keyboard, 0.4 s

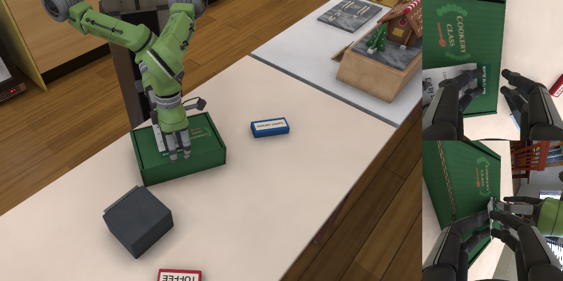R -129 635 648, 30 52 -80, 18 -85 -49, 0, tips 18 -11 143, 18 1 140, -18 2 141, -18 -9 143. L -95 656 559, 5 99 -16, 35 -17 -92, 31, tips 18 23 146, 18 -24 147, -18 -25 147, -18 23 147. Base. Camera 1570, -1 74 67, 100 1 0

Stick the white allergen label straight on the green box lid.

R> a2 r3 w2 i2 q9 l5 z16 thumb 1 -10 2 index 0 13 5 middle 0 13 5 ring 0 -14 6 L> z2 middle 0 1 0
